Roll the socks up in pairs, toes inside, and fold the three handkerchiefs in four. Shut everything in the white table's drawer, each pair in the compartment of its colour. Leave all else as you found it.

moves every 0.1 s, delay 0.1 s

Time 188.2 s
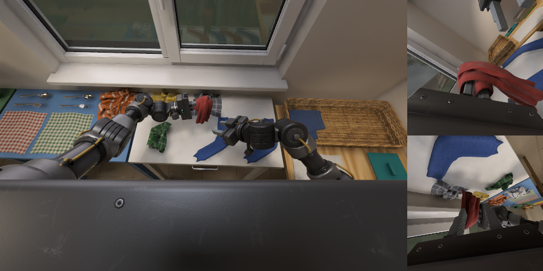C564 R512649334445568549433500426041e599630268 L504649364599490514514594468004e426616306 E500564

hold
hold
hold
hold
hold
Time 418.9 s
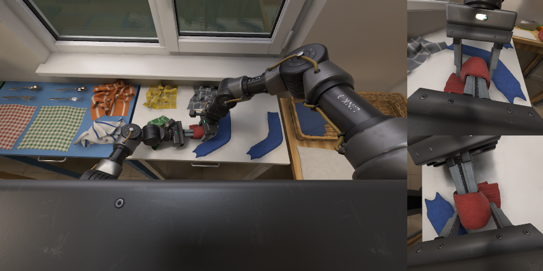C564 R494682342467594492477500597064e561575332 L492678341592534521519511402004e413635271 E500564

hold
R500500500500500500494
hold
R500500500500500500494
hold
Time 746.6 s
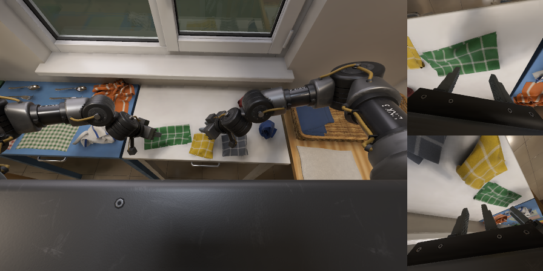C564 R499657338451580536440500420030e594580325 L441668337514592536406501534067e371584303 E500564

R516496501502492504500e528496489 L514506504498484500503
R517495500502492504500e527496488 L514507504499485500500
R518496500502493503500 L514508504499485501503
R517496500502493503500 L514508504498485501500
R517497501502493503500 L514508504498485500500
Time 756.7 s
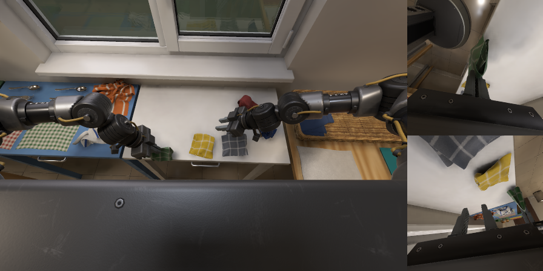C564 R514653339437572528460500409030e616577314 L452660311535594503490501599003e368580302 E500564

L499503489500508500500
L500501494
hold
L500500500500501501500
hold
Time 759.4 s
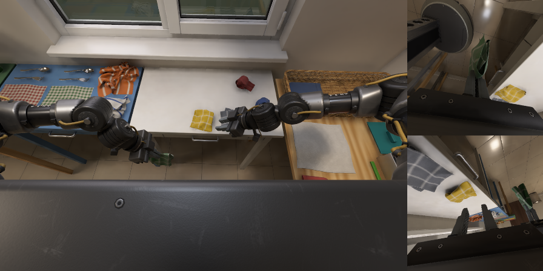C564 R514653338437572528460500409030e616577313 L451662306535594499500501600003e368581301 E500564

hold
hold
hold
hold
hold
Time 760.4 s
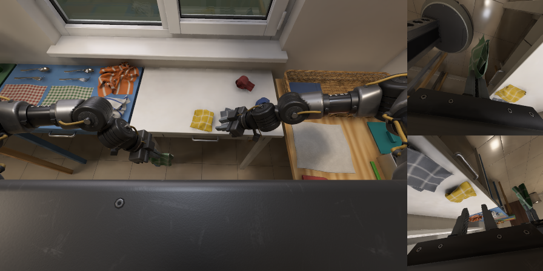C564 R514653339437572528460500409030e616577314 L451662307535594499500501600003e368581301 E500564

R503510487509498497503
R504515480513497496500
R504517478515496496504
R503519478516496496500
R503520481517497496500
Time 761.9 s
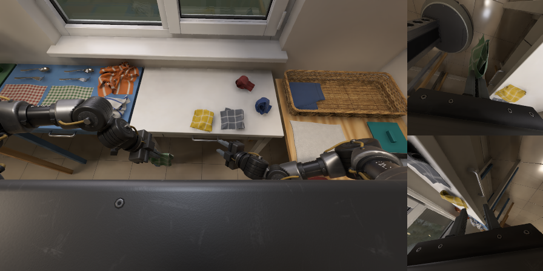C564 R516679326445554563488570429037e610615288 L451661307535594499500501600003e368581302 E500564

R494521501515496492500e477518492
R494522501515495491500
R493522501515496491500
R492524503515496492500
R489525511513498492500
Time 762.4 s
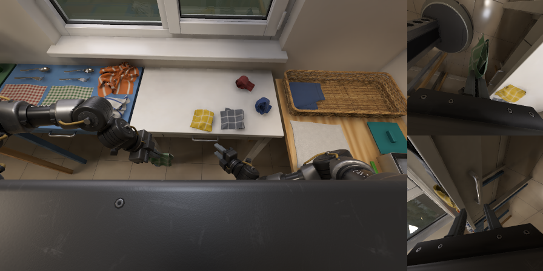C564 R513691326447544572505587451040e598625282 L451662307535594499500501600003e368581302 E500564

R486526520511500493500
R487521521508500495500
R491514515504500496500
R496507508
hold
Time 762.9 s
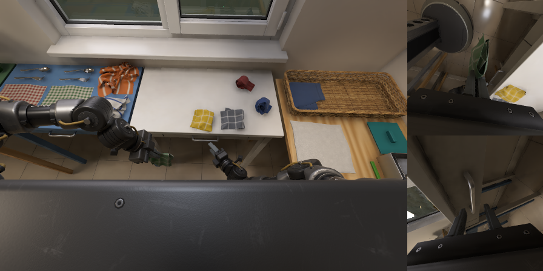C564 R506703334449534579518594471040e581632278 L452662307535594499500501600003e368581302 E500564

hold
hold
hold
R498501504
R496501507501500500497
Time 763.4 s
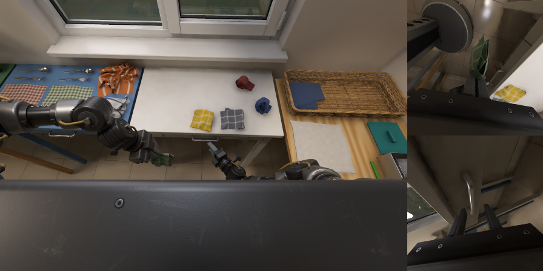C564 R506704335450535579518594470040e580632278 L451662307535594499500501600003e368581302 E500564

R494501510
R493502512
R492502514
R492501514
R492502513
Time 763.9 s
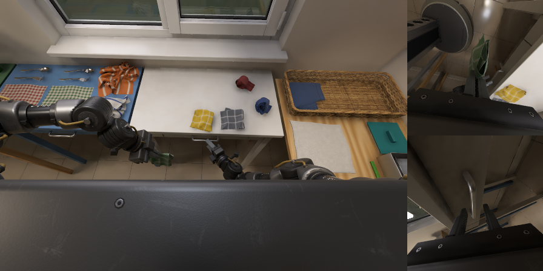C564 R503705341450534579518594471037e575633280 L451662307535594499500501600003e368581302 E500564

R492501513500501500497
R494501510
R497501507
R498500503
hold
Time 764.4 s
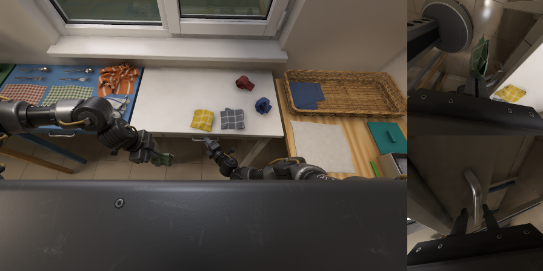C564 R499706346450534580518594471034e569633281 L452662307535594499500501600003e368581302 E500564

hold
hold
R500500500500500500492
hold
hold
hold
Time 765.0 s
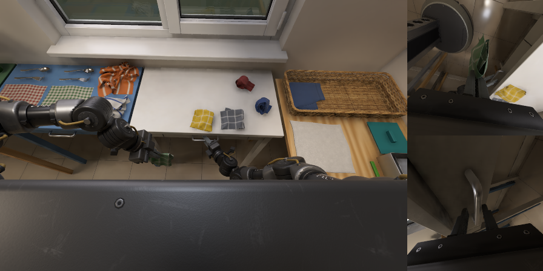C564 R499705347450534580518594471026e569633281 L452662307535594499500501600003e368581302 E500564

R500500500500500500492
hold
R500497501501500500492
hold
hold
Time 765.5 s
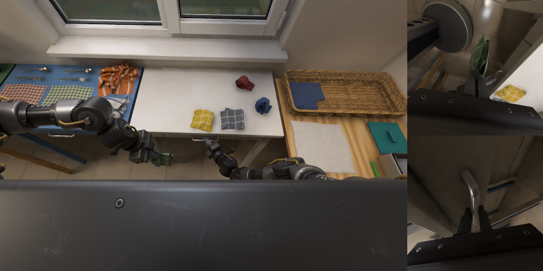C564 R499706346450534580518594471017e569633280 L451661306535594499500501600003e368581301 E500564

hold
R500496502501499499493
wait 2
R499496500
R499497499501500499500
R499497496
R499497492501500499500
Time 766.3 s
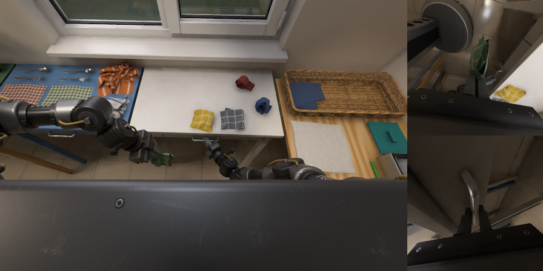C564 R499706346450534580516594471016e568633279 L451662306535594499500501600003e368581301 E500564

R499497486502499499500
R499498482503499499500
R499498478
R499499474501499499500
R499499471
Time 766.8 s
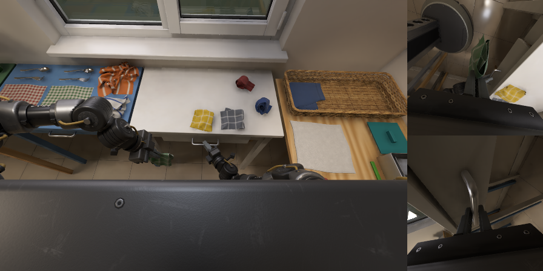C564 R499706340450531581516595473016e569635275 L451662306535594499500501600003e368581301 E500564

R499500469500499499500
R499500469
R500500469500500499500
R500501469
R500501469500500499500
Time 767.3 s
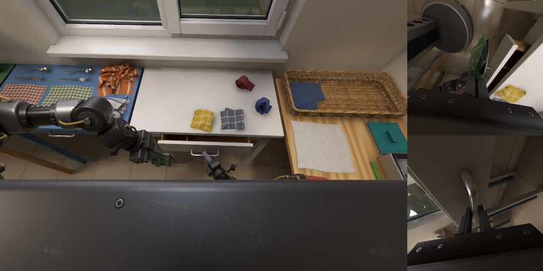C564 R498706325450531581514595473015e571637268 L452662306535594499500501600003e368581301 E500564

R500502470
R500502469500499499500
R500502470500499499492
R500503471
R501503473500500499500
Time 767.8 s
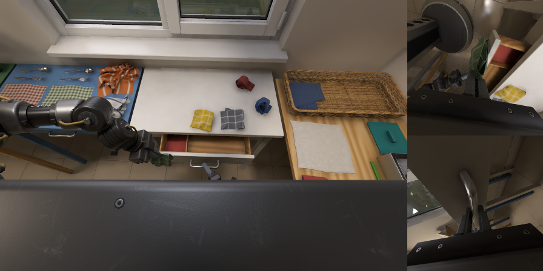C564 R498706310450529582512596473015e571640258 L452662307535594499500501600003e368581302 E500564

R501503476
R501504480499500498500
R501504484499500498500
R501504488
R502504493499499497500
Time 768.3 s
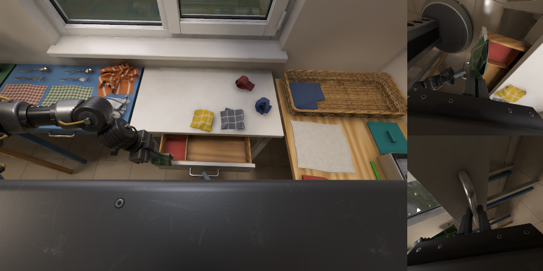C564 R498706298450527583509596474014e569641250 L452662307535594499500501600003e368581302 E500564

hold
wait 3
R502504497
R502504495499500498500
R502503493
R502503492499500498500
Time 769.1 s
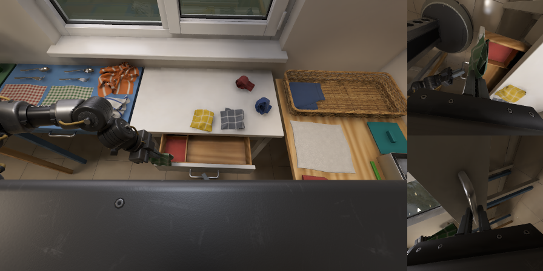C564 R497706296450526583508596474014e569641248 L452662307535594499500501600003e368581302 E500564

R502503493499500498500
R502503493
R502503493499500498500
R502503493
R502503493500500498500
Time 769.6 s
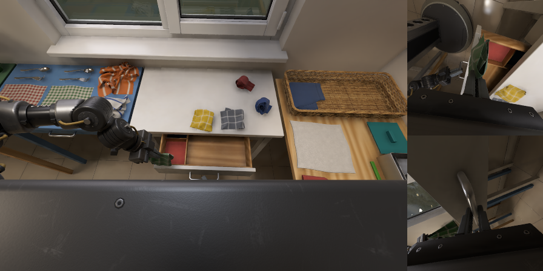C564 R497706293450526583506596473013e568641245 L452662307535594499500501600003e368581302 E500564

R502503493500500499500
R502503492
R502503493
R502503493499499498500
R502502493
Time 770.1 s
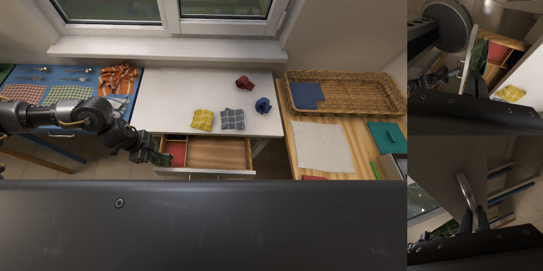C564 R497706290450524583504596474013e567641242 L452662307535594499500501600003e368581302 E500564

R502502493500500499500
R502502493
R502502493
R502502493499500498500
R502502493499500499500
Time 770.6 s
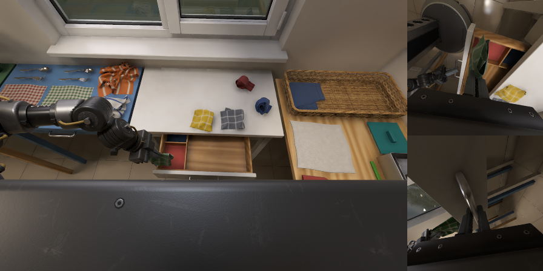C564 R497706287450523583502597474012e566641239 L452662307535594499500501600003e368581302 E500564

R502502493
R502502493500500499500
R502502493
R502502493
R502502493
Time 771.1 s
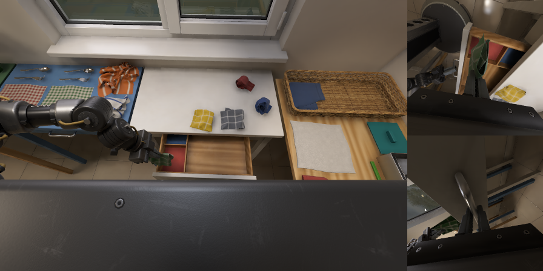C564 R497706284450523584500596474012e565641237 L452662307535594499500501600003e368581302 E500564

R502502493
R502502492500500499500
R502502492e497500499
R502502493
R502502494e497500503
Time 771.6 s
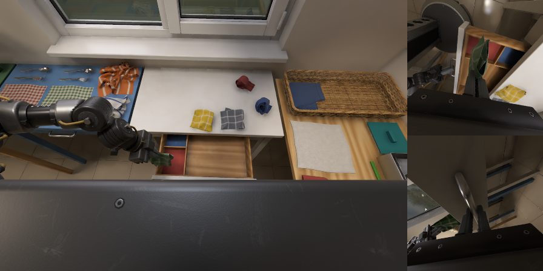C564 R497706280450522584500597474012e563641234 L452662307535594499500501600003e368581302 E500564

R502501493
R502501493e496499502
R502501493
R502501493
R502501493
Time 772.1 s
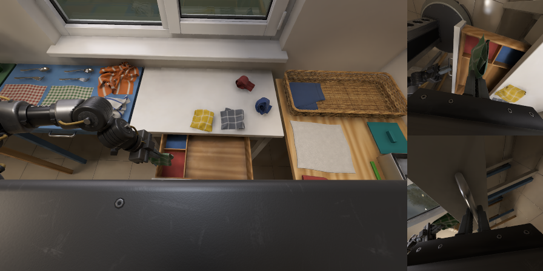C564 R497706278450523584500597474012e561641234 L452662307535594499500501600003e368581301 E500564

R500500500500500500500
hold
hold
hold
hold
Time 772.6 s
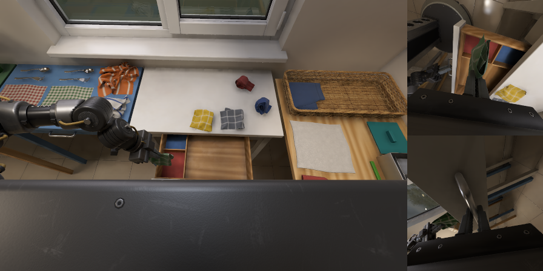C564 R497706277450522584500597474012e560641235 L451662307534594500500501600003e368581302 E500564

hold
hold
hold
hold
hold
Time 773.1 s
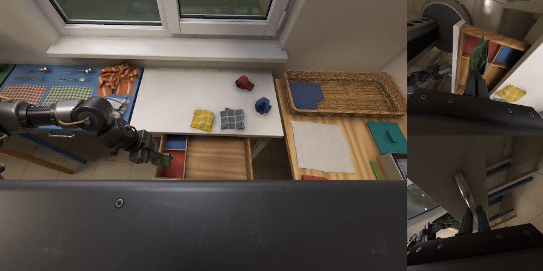C564 R497706277450522584500597474012e560641234 L451662307534594499500501600003e368581301 E500564

hold
hold
hold
hold
hold
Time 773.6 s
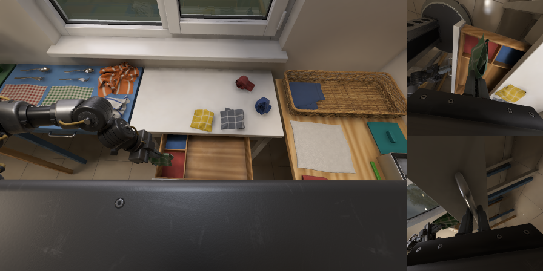C564 R497706277450522584500597474012e560641234 L451662307535594499500501600003e368581301 E500564

hold
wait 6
R500500501 B499500500
R500500503 B497500500
R500500506 B495500500
R500500508 B492500500
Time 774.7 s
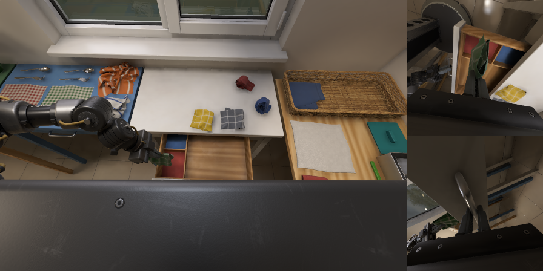C564 R497706278450522584500597474012e561641234 L451662306535594499500501600003e368581301 E500564

R500500511 B490500500
R500500513 B488500500
R500500514 B486500500
R500500515 B485500500
R500500515 B485500500
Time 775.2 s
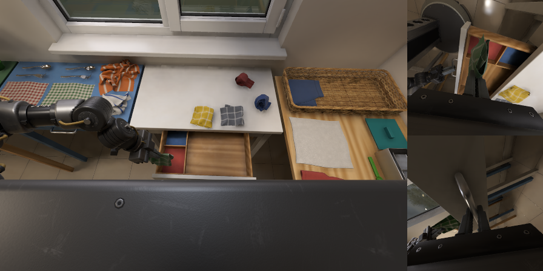C564 R497706283450522584500597474012e562641238 L451662307535594499500501600003e368581301 E500564

R500500515 B485500500
R500500514 B486500500
R500500513 B487500500
R500500512 B488500500
R500500510 B490500500
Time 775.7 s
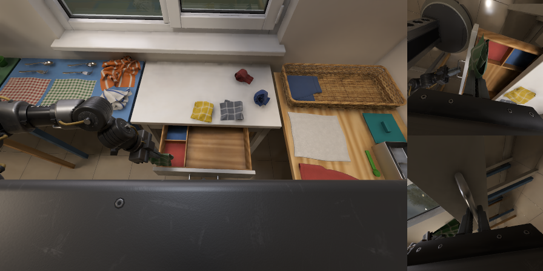C564 R497706291450522584500597474012e563641245 L451662307535594500500501600003e368581302 E500564

R500500507 B492500500
R500500504 B495500500
hold
R500500500
hold
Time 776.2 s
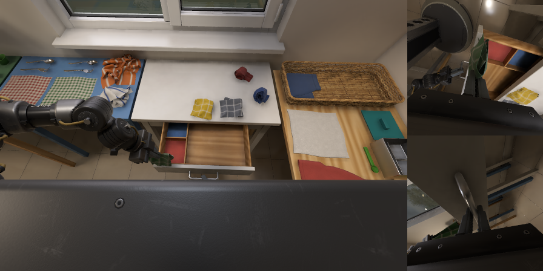C564 R497706295450522584500597474012e564641247 L451662307535594500500501600003e368581302 E500564

hold
R500500500500500500500
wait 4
R500500499
R500500496
R500500494
R500500492
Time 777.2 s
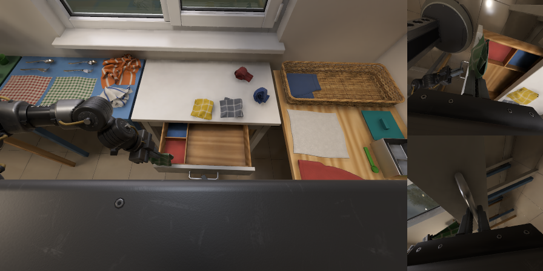C564 R497706294450522584500597474012e564641246 L451662307535594499500501600003e368581301 E500564

R500500492
R500500493
R500500493
R500500493
R500500492
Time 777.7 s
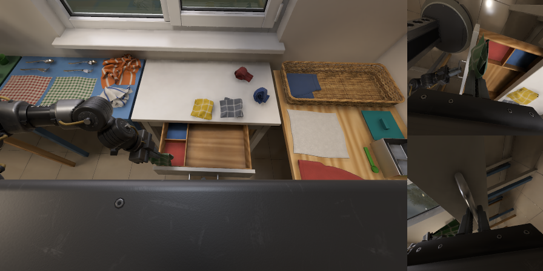C564 R497706292450522584500597474012e563641244 L452662307535594499500501600003e368581302 E500564

R500500492
R500500492
R500500493
R500500492
R500500490
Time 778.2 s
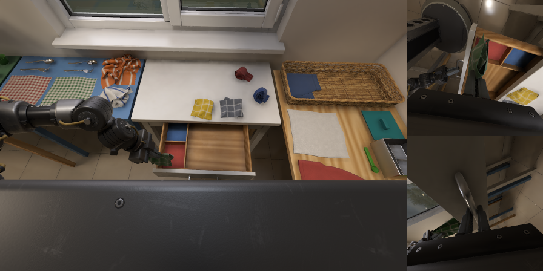C564 R497706289450522584499597474012e563641242 L452662307535594499500501600003e368581301 E500564

R500500500
hold
hold
R500500499
hold
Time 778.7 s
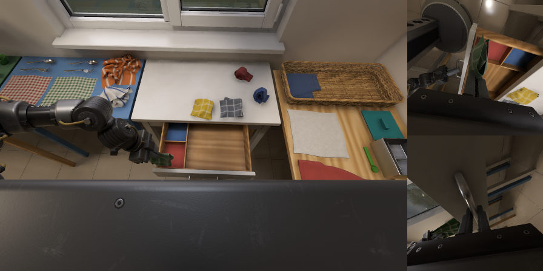C564 R497706289450522584499597474012e563642243 L451662307535594500500500600003e368581302 E500564

hold
hold
hold
hold
hold
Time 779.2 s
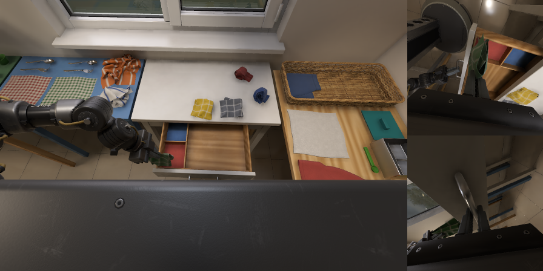C564 R497706289450522584499597474012e563642242 L451662307535594499500501600003e368581302 E500564

hold
hold
hold
hold
R500500499500500500510
